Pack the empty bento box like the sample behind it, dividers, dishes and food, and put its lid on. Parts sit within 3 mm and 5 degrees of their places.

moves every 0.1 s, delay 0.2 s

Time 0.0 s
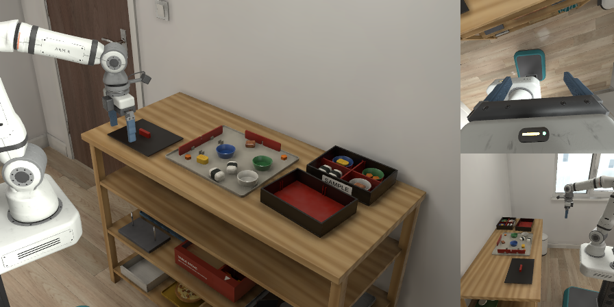C531 R418692595500600501559501419110e329614579

hold
B501500497
B504500491
B508500480
B512500466
B516500453
R500500499 B520499440
B524499427
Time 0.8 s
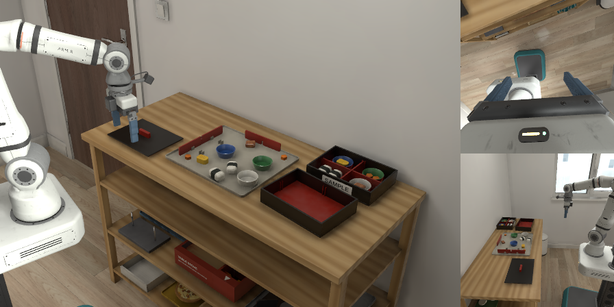C531 R422692594500600501556501417110e333614581

B526499415
B529498404
B531497394
R500500499 B534497386
R501500499500501500500 B535496381
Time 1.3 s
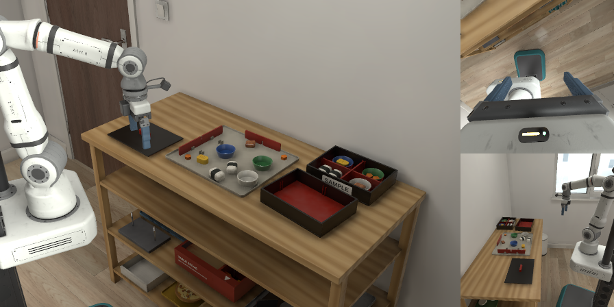C531 R435692583500600501540501408110e347614588

B536496378
B537495375
B537494375
B535494374
B534493379
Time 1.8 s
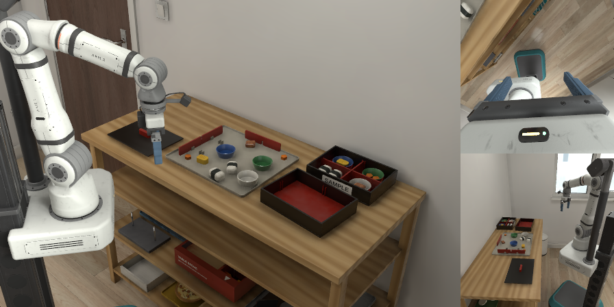C531 R450692562500600501511501401110e367614592

B535490390
B531492402
B526494412
B527489430
B524488445
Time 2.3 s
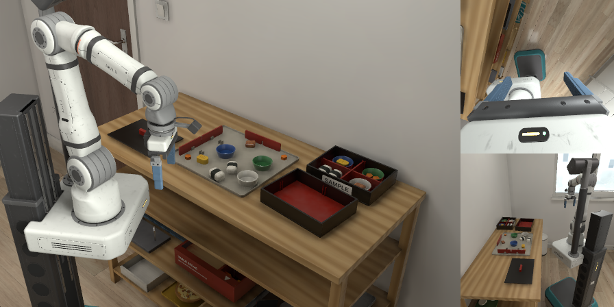C531 R455692536500600501476501403110e386614592

B517493459
R497497508499499500500 B513491470
R500500500 B509488482
B504489487
R499499504
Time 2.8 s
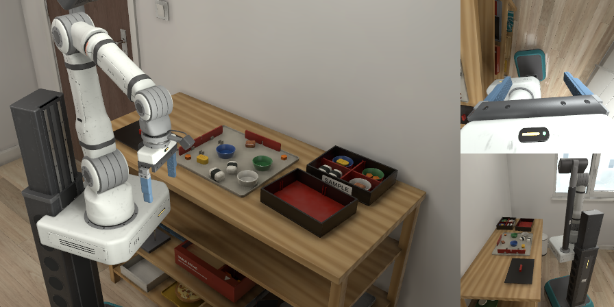C531 R456692521501600500461500408110e397614588

hold
hold
hold
hold
hold
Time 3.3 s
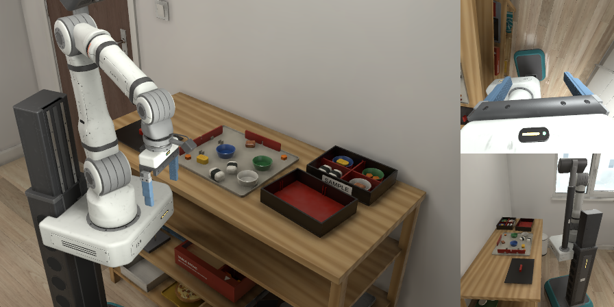C531 R457692520500600500460500408110e398614588

hold
R501500500
hold
hold
R500500501 B500500500
R500501506500499500500
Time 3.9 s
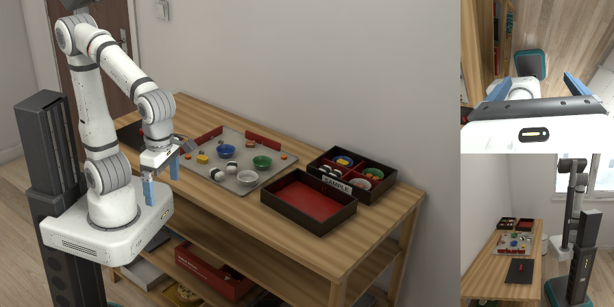C531 R457692520500600500460500408110e398614588

R502503512500499500460
R501505524500497500460
R500506536500496500460
R504509549500494500460
R505511559500492500460
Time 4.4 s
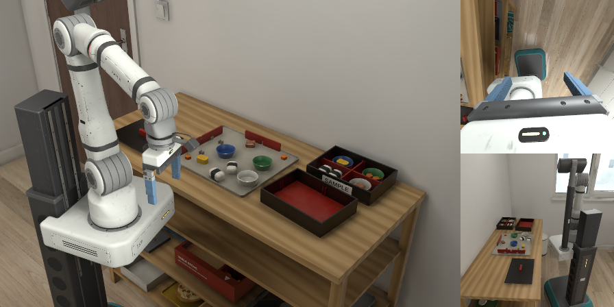C531 R457693526500600500462500407103e393615591

R503513567500490500460
R503514569501489500460
R505515569501488500460
R505515569501487499460
R504515569501486499466
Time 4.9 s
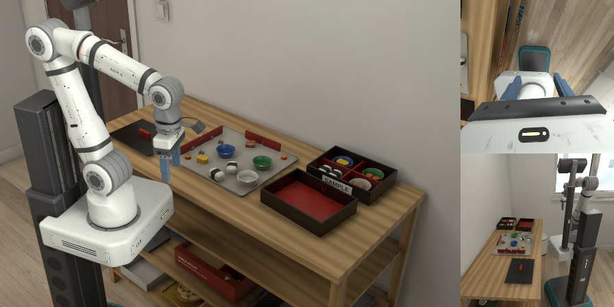C531 R459700557500600499477499403058e373620585

R504515570501485500500
R505516570501485500500
R505517570502486500500
R503517570502486500500
R503517570501486500500
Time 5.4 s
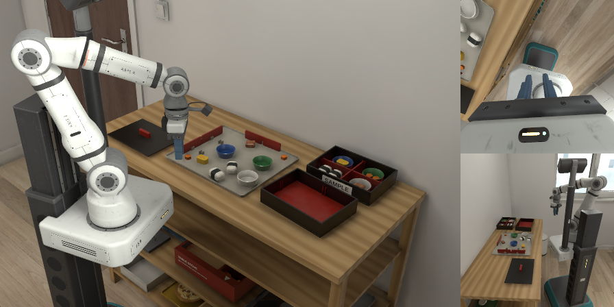C531 R461707591500600499501499400020e380618564

R504518570501486500500
R504518570501486500500
R504518569501486500500
R504519569501486500500
R504520569502486501500
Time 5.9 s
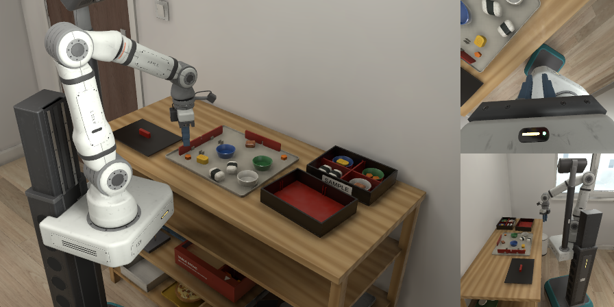C531 R462716625500600499525499403020e406613572

R504521569501486501500
R504521568501485500500
R504522568501485500500
R504524568501486500500
R504525567501486500500
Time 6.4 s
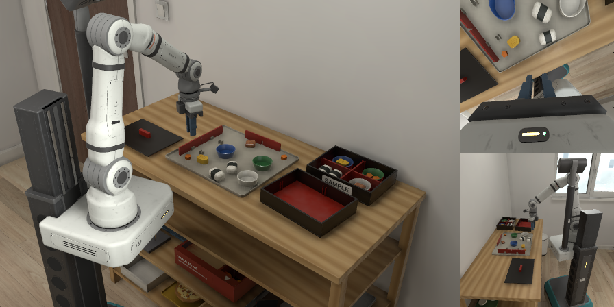C531 R464726658500600499548499412020e423616598

R504527566501487500500
R504529564501488500500
R504532562501490500500
R504534558501491500500
R504534547501492500500
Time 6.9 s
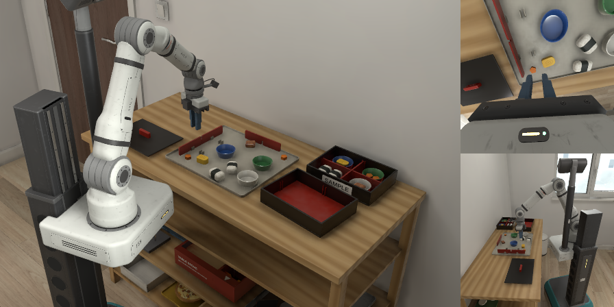C531 R466739691500600499566500425020e433630625

R503531534501494500500
R502524520501496500500
R501517510
R501509504
hold
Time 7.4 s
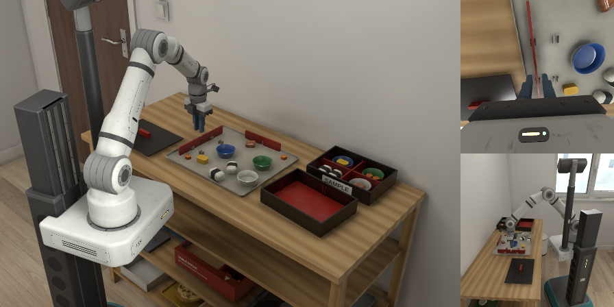C531 R467753709500600500574500432020e437642640

hold
hold
R498500497500499500500
R496501495
R495504493
R496507494
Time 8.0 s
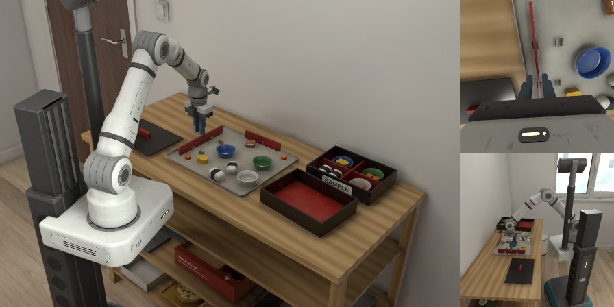C531 R467755709500600500574500433020e437642640

R497511496
R498514498
R499514499
R501512500
R501508500
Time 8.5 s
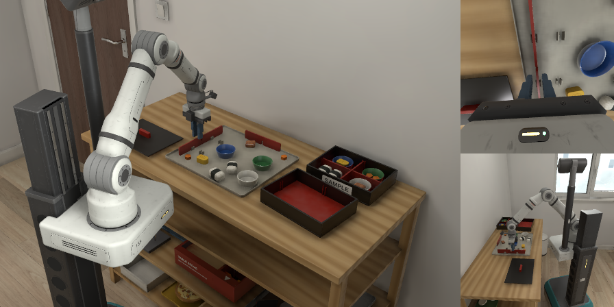C531 R465759707500600500574500433020e437643641

R500505500
hold
hold
R500499500500500500481
hold
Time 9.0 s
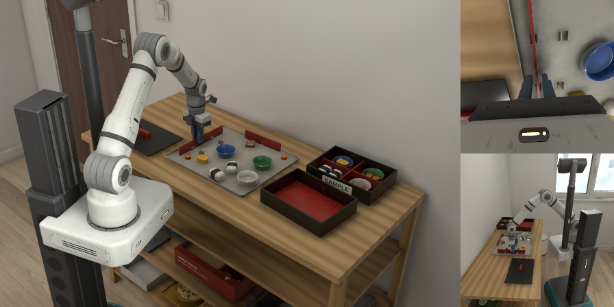C531 R465763707500600500574500433020e438644642

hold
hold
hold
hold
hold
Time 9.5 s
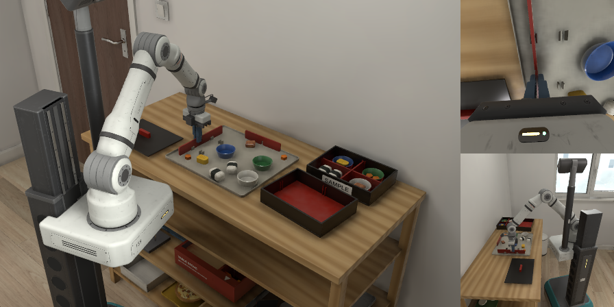C531 R465762707500600500574500433004e438644642

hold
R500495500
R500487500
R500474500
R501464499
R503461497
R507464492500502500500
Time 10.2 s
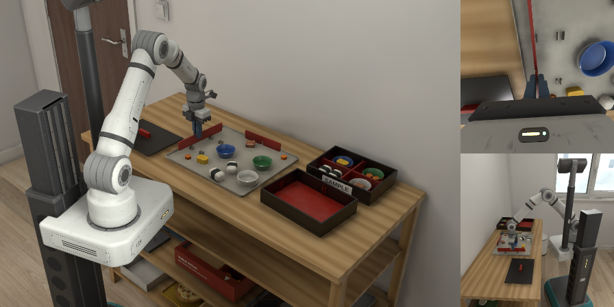C531 R465754707500600500574500433005e436640638

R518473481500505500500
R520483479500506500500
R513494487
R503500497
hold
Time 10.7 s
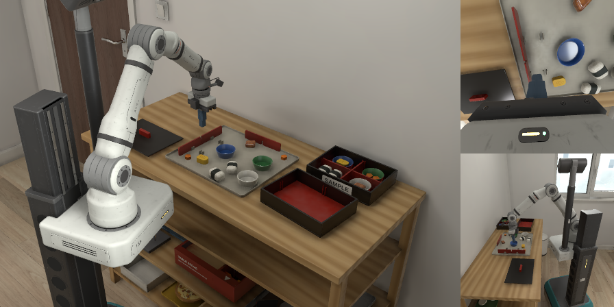C531 R472742700500600501570501429000e437634630

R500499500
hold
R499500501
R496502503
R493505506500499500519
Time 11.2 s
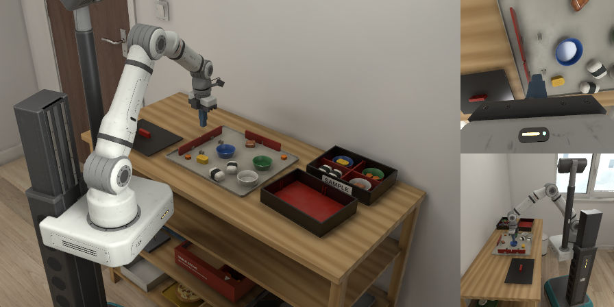C531 R471742700500600501570500429000e437634630

R490512509500497500500
R488520511500497500500
R488526511500497500500
R489525509499497500500
R493519506
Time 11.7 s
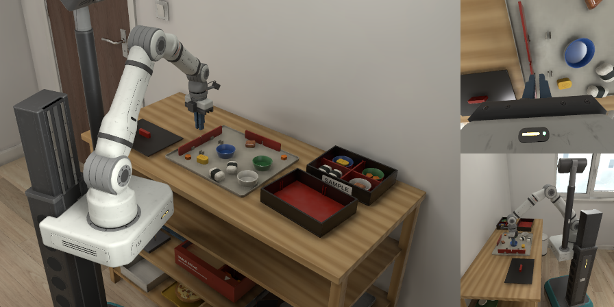C531 R467749705500600500573500431017e436638635

R496511503500498500500
R499504501
hold
R500500500
hold
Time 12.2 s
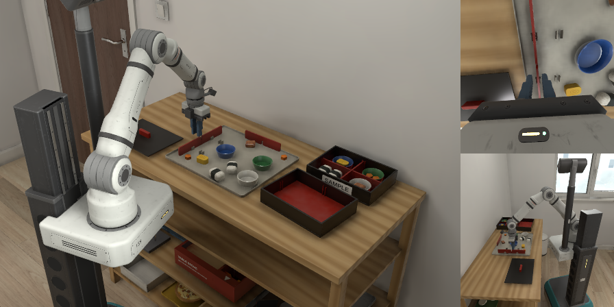C531 R465755706500600500575500433019e436640639

R500500500
R500502500
R500505500
R501510500
R501513500
R500515499
R500513500
R500510500
